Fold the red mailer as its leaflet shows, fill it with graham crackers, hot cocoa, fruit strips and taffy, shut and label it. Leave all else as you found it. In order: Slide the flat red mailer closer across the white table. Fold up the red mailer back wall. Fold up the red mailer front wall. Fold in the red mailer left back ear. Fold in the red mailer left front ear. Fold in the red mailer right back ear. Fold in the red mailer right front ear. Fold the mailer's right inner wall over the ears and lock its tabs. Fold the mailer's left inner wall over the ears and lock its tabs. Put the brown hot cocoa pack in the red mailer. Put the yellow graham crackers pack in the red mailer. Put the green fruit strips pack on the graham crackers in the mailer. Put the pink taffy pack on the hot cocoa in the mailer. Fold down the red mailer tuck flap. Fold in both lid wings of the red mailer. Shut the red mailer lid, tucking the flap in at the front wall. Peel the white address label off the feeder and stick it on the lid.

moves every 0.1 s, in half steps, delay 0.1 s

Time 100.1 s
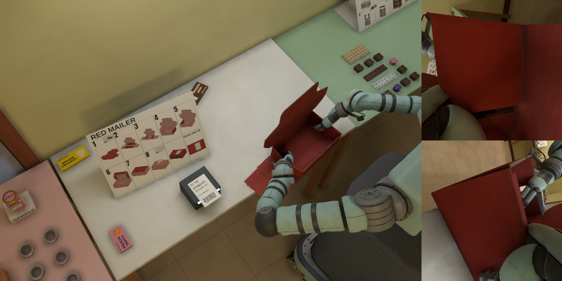C561 R614900491469589534426500432006t509535603i518552604m504555604e714856483 L568901451459576550423500436035t513485605i517438606m503437605e545825360

L499456498t500506500
L500444500502500499500
L498436491505498496500
L495436473509498492500
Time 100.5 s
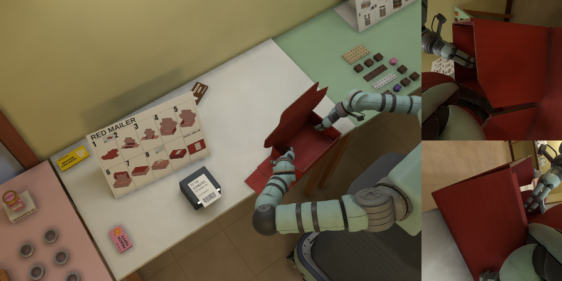C561 R614900491469589534426500432006t509535603i518552604m504555604e714856483 L568892451459576550423501436055t513495605i518427606m503427605e543818359

L494444455515498487500
L490458438523496481500
L490474422526496478500
L491494411525496480500
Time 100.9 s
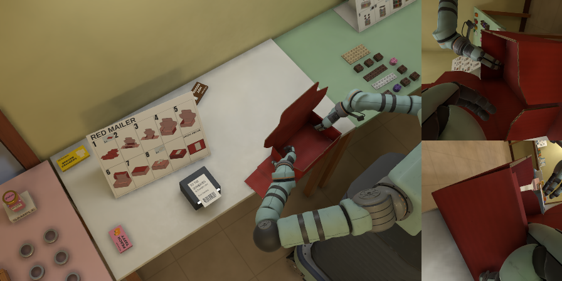C561 R614900491469589534426500432006t509535603i518552604m504555604e714856483 L567880442465574558426516435056t513495605i518427606m503426605e544815342

L493514407523496481500
L495530403522496482500
L495538397520496483500
L495542397521494485500
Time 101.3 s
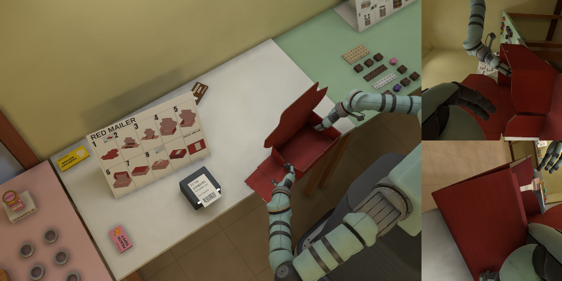C561 R614900491469589534426500432006t509535603i518552604m504555604e714856483 L566882422475568569431537438056t513495605i518427606m503426605e560826315

L495542397521494485500
L496542399520494483500
L496536414517496486500
L498520454509498492500
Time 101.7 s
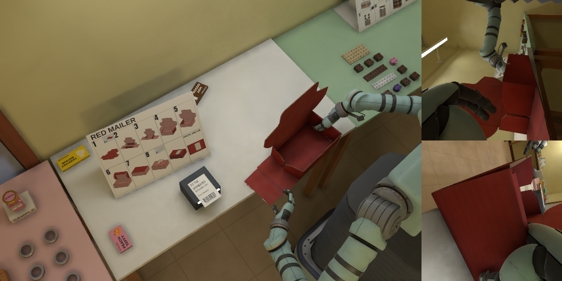C561 R614900491469589534426500432006t509535603i518552604m504555604e714856483 L565890400480560578439554443056t513495605i518427606m503426605e578831300

L500506487
hold
hold
hold
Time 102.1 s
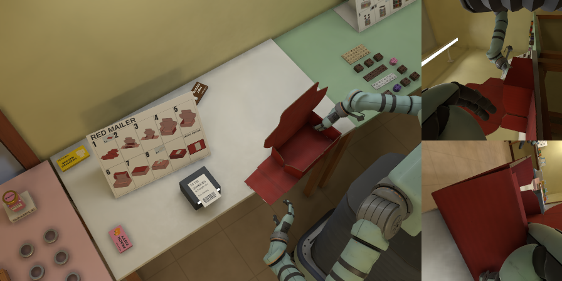C561 R614900491469589534426500432006t509535603i518552604m504555604e714856483 L565892394482557580441559445056t513495605i518427606m503426605e582832298

hold
L498502504
L497502505
L498500504
hold
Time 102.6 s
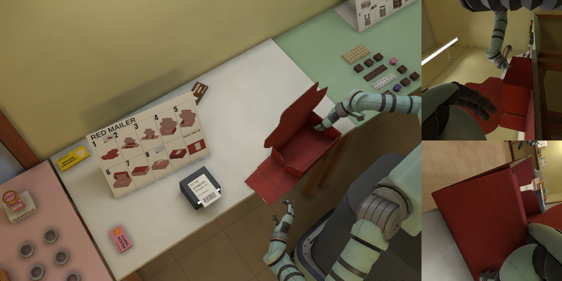C561 R614900491469589534426500432006t509535603i518552604m504555604e714856483 L565893394482557580441559444056t513495605i518427606m503426605e582833299

hold
Lt501499500i500499500
Lt519489500i501489498m500495501
Lt540469492i502475493m500479500
Lt545449478i504462483m500460492
Lt525439464i504465478m501456483
Lt495445464i503480484m501468481
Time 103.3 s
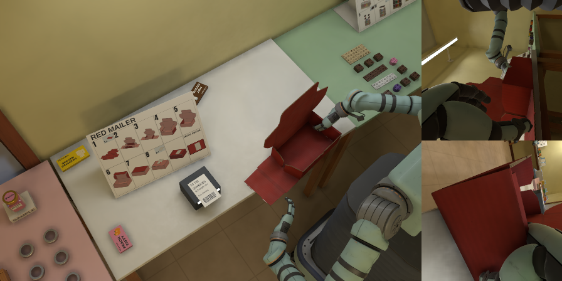C561 R614900491469589534426500432006t509535603i518552604m504555604e714856483 L565893394482557580441559444053t552468598i520401599m503404605e582833299

Lt486467477i501492492
Lt488485490i501496496m500494494
Li500498498
L498500504496500498500t496497499
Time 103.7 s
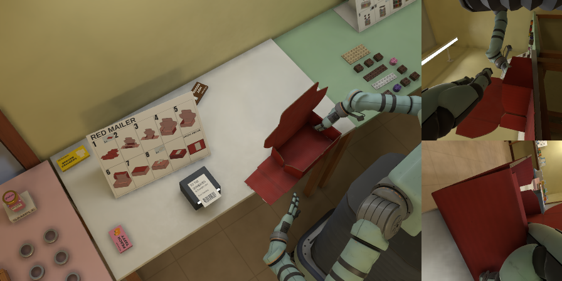C561 R614900491469589534426500432006t509535603i518552604m504555604e714856483 L565893394482557580441559444027t551416563i522381582m504372587e582833299

L495508507482500491500
L491514510470500486500
L489516512465502483500
L491516510465502483500
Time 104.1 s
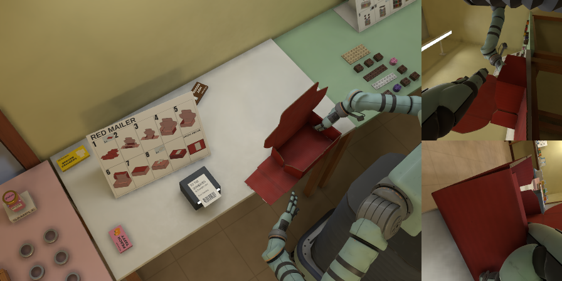C561 R614900491469589534426500432006t509535603i518552604m504555604e714856483 L564895395485567573444555438025t547413562i522380582m504371586e577830300

L491516510463502484500
L489516512463502484500
L489516512465502483500
L489516512466502484500
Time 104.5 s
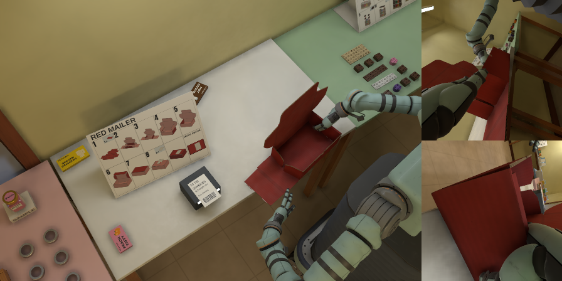C561 R614900491469589534426500432006t509535603i518552604m504555604e714856483 L562900396496585552450543425025t547413562i522380582m504371586e565822307

L489516512466502484500
L491516518467504486500
L496516532473508489500
L503512550480512491500
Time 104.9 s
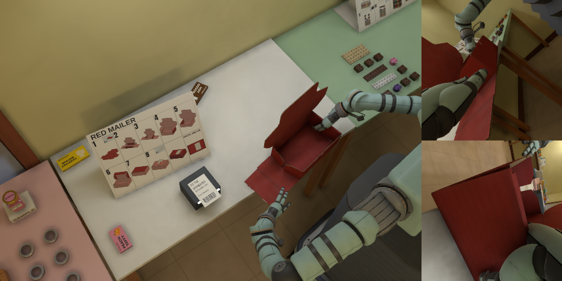C561 R614900491469589534426500432006t509535603i518552604m504555604e714856483 L561905398507595529453529417025t547413562i522380582m504371586e553817319

L508510566488516495500
L513508578494520499500
L513506578498524501500
L509504573500526500500
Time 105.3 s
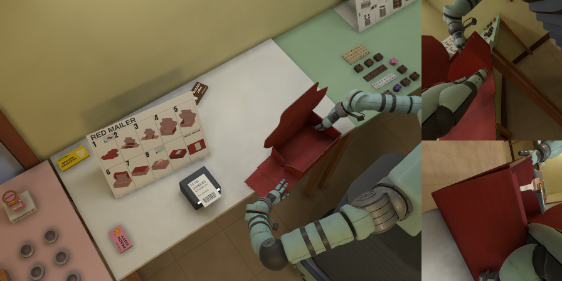C561 R614900491469589534426500432006t509535603i518552604m504555604e714856483 L562908411513597519444523420025t547413562i522380582m504371586e547819336

L511506569499530498500
L518506566495532497500
L529506557489532493500
L540506548484530490500
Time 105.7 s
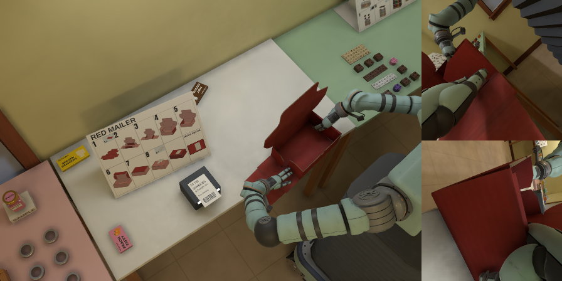C561 R614900491469589534426500432006t509535603i518552604m504555604e714856483 L565910426518597514428523435025t547413562i522380582m504371586e545824355

L549502537478526487500
L547498526480520488500
L527498514488510495500
L508498504496502498500
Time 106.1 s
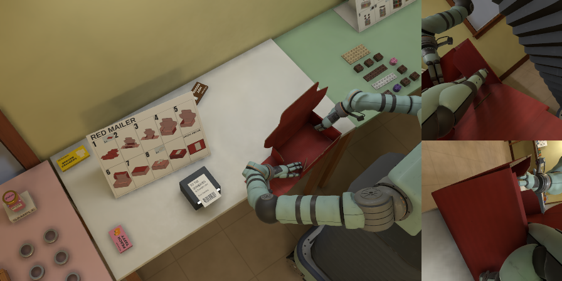C561 R614900491469589534426500432006t509535603i518552604m504555604e714856483 L575911434528596496418522447025t547413562i522380582m504371586e547826372

Li501499499
L495498497503498500500
L473498489511490507500
L456500479519482513500
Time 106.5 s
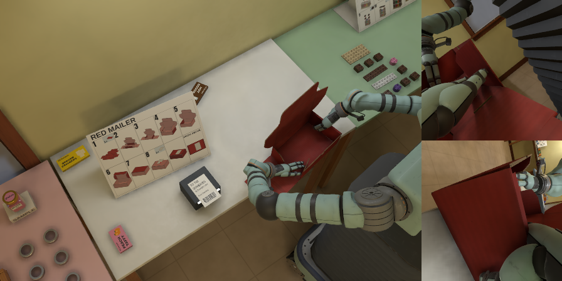C561 R614900491469589534426500432006t509535603i518552604m504555604e714856483 L576911434529596495418522447025t547413562i522379581m504371586e547826373

L457502468519478513500i501500500
L463500458516474510500
L469494450509470508500
L474488444505468506500
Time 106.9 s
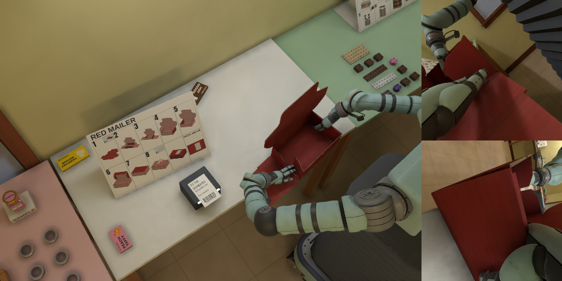C561 R614900491469589534426500432006t509535603i518552604m504555604e714856483 L566911428520597511426522437025t547413562i523379581m504371586e545825358

L479478437500470503500
L482468434497472500500
L494468443494474492500
L504474452492474484500
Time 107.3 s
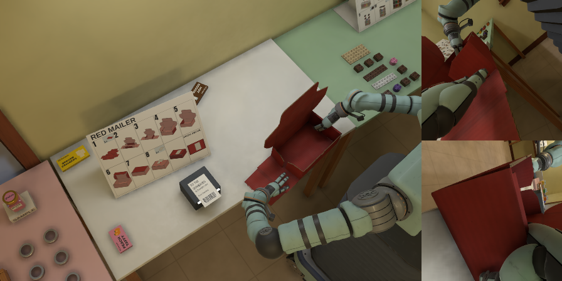C561 R614900491469589534426500432006t509535603i518552604m504555604e714856483 L561907414513598516442521421025t547413562i523379581m504371586e545818340

L512480459492474478500
L515482462495474478500
L514484467500480484500
L513486471508486494500
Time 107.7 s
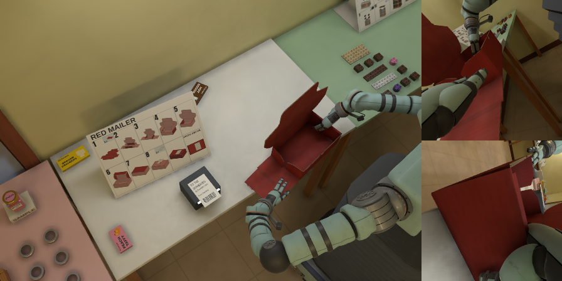C561 R614900491469589534426500432006t509535603i518552604m504555604e714856483 L563902404524596514462523410025t547413562i523379581m504371586e547813330

L509488480517492504500
L507488486523496515500
L504490489527500519500
L502490490528500521500
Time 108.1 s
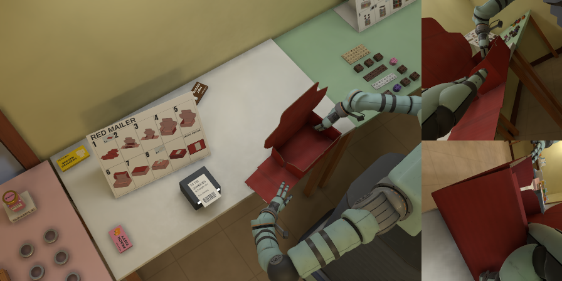C561 R614900491469589534426500432006t509535603i518552604m504555604e714856483 L565899400520594526468532411025t547413562i523379581m504371586e553813319

L502490490528500521500
L502492490529502523500
L502492490529502523500
L502492490529500523500
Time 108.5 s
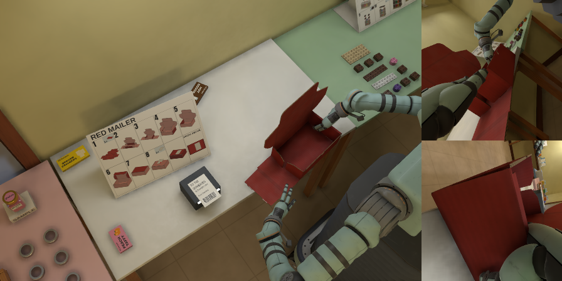C561 R614900491469589534426500432006t509535603i518552604m504555604e714856483 L565897398506589546460544420025t547413562i523379581m504371586e561818309

L504492492529500523500
L504492492529500523500
L501492492528500521500
L501492492528500521500
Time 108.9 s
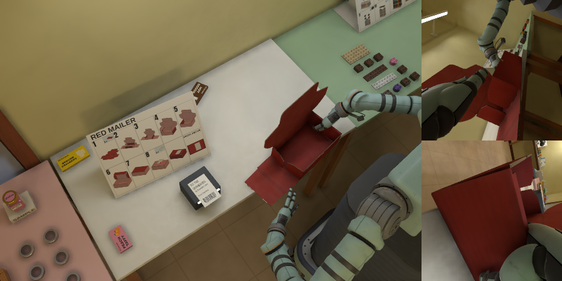C561 R614900491469589534426500432006t509535603i518552604m504555604e714856483 L565895396492576564452554431025t547413562i523379581m504371586e572825302

L502492493529500523500
L502494493527500519500
L500496497
L498498501503500503500
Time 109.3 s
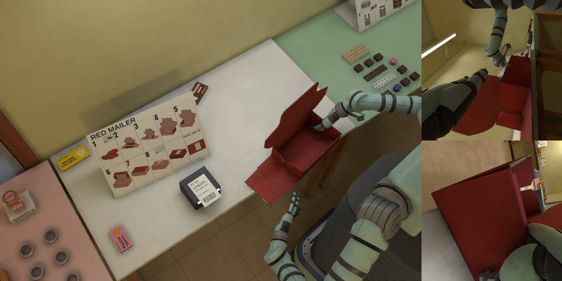C561 R614900491469589534426500432006t509535603i518552604m504555604e714856483 L565893394482559579443559443025t547413562i523379581m504371586e582832298

hold
hold
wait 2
L501496504
hold
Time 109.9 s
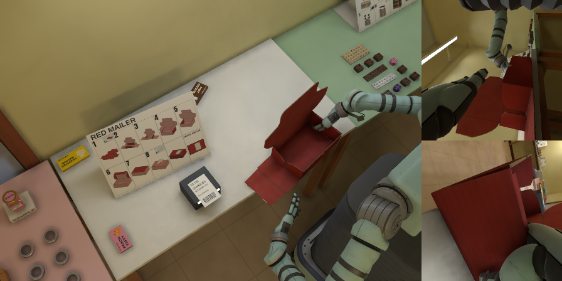C561 R614900491469589534426500432006t509535603i518552604m504555604e714856483 L565893394481557580442559444025t547413562i523379581m504371586e582833298

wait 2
Lt504503501i499503503m500501500
Lt517520513i498510511m500507507
Lt516545528i496520517m500517513
Lt494568538i496527519m500529516
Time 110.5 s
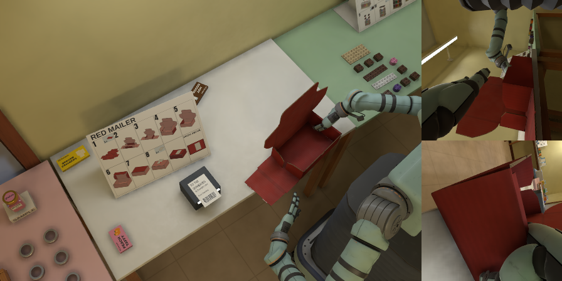C561 R614900491469589534426500432006t509535603i518552604m504555604e714856483 L565893394481557580442559444027t553417565i522382585m504374588e582833298

Lt456577530i497520512m500530512
Lt452556515i498513506m500519506
Lt468531502m500510502
Lt489514497
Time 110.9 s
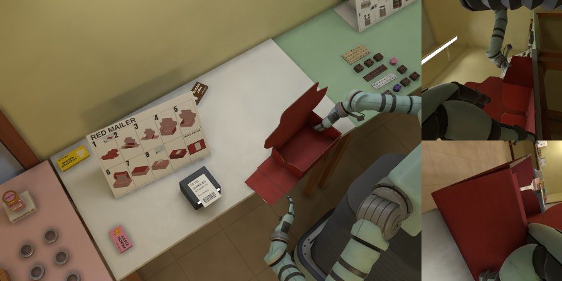C561 R614900491469589534426500432006t509535603i518552604m504555604e714856483 L565893394481557580442559444077t529497606i518410604m504406605e582833298

L500500503t493501499i500501500m500503500
L501532502508494504500t495492500i500505500m500507500
L504578502518486509500t496487501i500509500m500512500
L502600506522480510500t499492500m500512500
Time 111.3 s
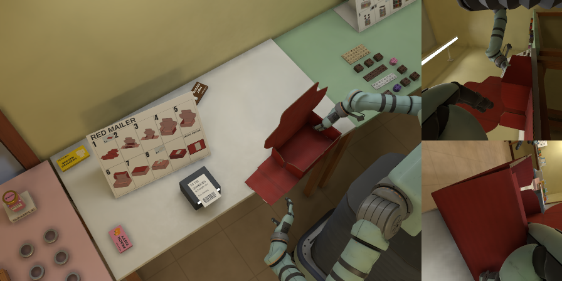C561 R614900491469589534426500432006t509535603i518552604m504555604e714856483 L565896394479555581442560444078t514505604i517418606m504412605e584836299

L499600508522480510500i501504498m500506500
L490572519516484507500t500497500i501499499m500505500
L476540533511488504500m500501500
L465514542507492502500t500489500i500505500m500504500
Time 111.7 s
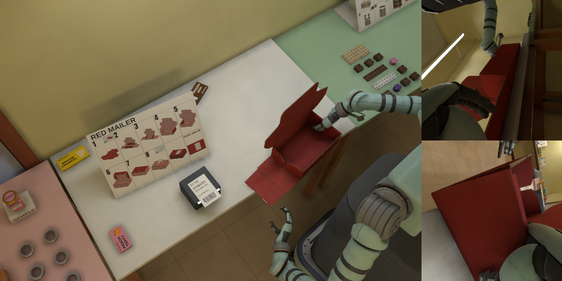C561 R614900491469589534426500432006t509535603i518552604m504555604e714856483 L564915396465539585445565448060t513497605i518425605m504423605e594855313

L461496543504496499500t500499500i500503500m500502500
L467472535502498496500t500492500i500506500m500504500
L479450525502500493500t500504500i500499500m499500500
L494432518503506487500
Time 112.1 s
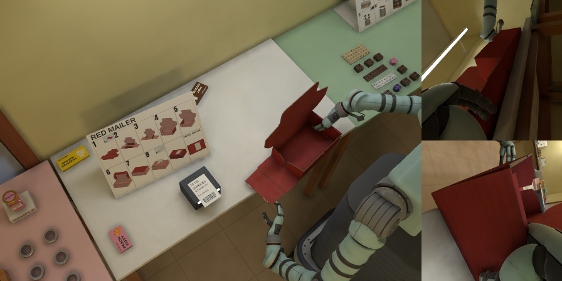C561 R614900491469589534426500432006t509535603i518552604m504555604e714856483 L557915405462535586447568449051t513491605i518428605m504427605e591859320

L507422518503512482500
L512422524504516476500m500499500
Ri500494499m500499500 L516424531504518473500
L519430541504522473500
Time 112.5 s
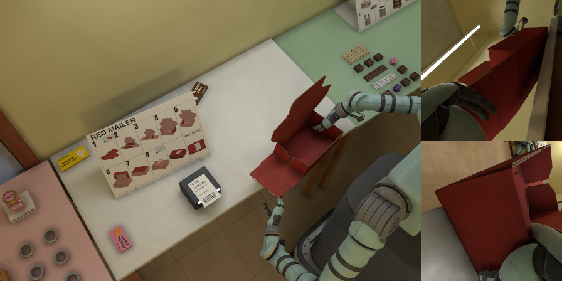C561 R614901491469589534427500432006t510536603i518554604m504555604e714856483 L558899409473538589453575454055t513494605i518427605m503427605e587853314

L521438550504524476500
Rt503511496i499493498 L525446558502522477500
L528454562501522479500
L527464564500520484500
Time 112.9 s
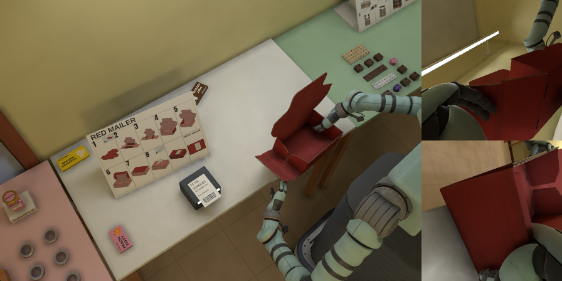C561 R614901491468588534427499432006t511537603i518555605m504555604e714857483 L563886420496539592461584462055t513494605i518426605m503427605e578849316

L524472563498518488500
L523480562498514491500
L520486559498512491500
Rt502510496i500491497m500498499 L516492554498510494500i500498500
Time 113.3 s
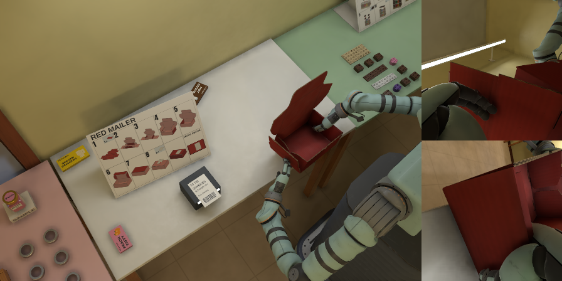C561 R614901491468588534427499432006t511537603i517555605m504555604e714857482 L569880433512540591465588466055t513494605i518428605m503426605e572850325

L515498550496508498500
L516504547488508505500i500497500
L514508545482508510500
Rt504513495i500495499 L516514541477506519500i502498500
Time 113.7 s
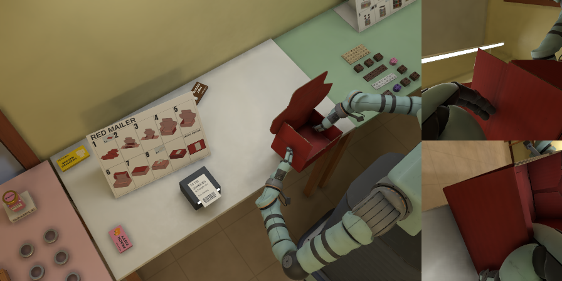C561 R614901491468588534427500432006t510535603i517554604m504554604e715856483 L572879444519543588465587466055t513494605i515427605m503426605e567851334

L519518539471504527500
Rt504517494m500501500 L522522536467502530500i507498501
L525524534466502531500i508493502
L523522528466504531500i508484502
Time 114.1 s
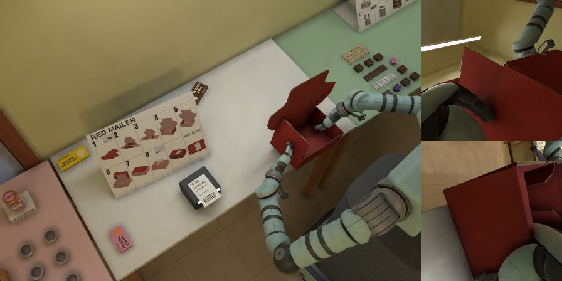C561 R615901492467588533427499431011t511527605i517549603m504553603e716856483 L572881449513559580453574453047t513494605i512439603m502430604e560845338

L522524526467504530500i508477503m501491503
Rt503525492 L523526525471504527500i508470502m502487503
L524520522481502518500i509465500m502483503
Li510459498m502479503
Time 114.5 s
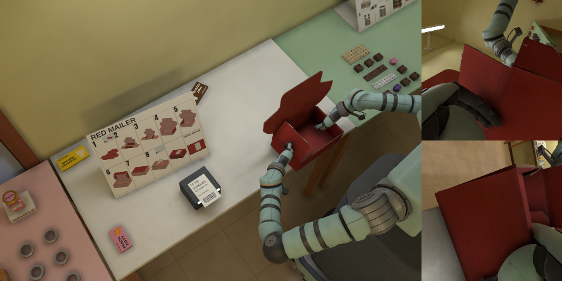C561 R615901492468589533427499431020t511520607i517549603m504554603e716856483 L571886450500575566440553440038t513495605i516449604m503440602e551834344

Li511455496m502476503
R501500502500500500500 L501498502500500500500i511451495m502474503
L503498503i511448492m502472503
R495500497 Li510457489m501479500
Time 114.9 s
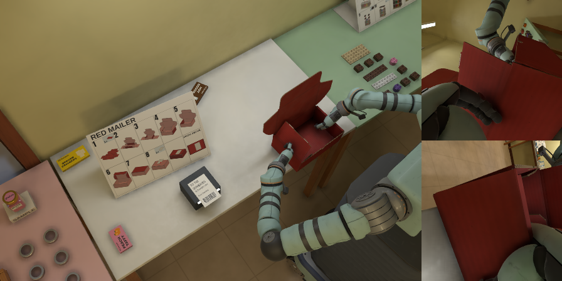C561 R616901493467589532428499430019t511520606i517549603m504554603e717855484 L570886450498576565439550439048t513495605i520438606m504430605e550832343

Li508464488
Rt503528492 Li507467489m500489499
R488500486t503530491i500499500m500499500 L520506512497502503500i506469490m500492500
R478504477502504499500t505539484i500493497m500496499 L535518520488504510500i505469490m500495500
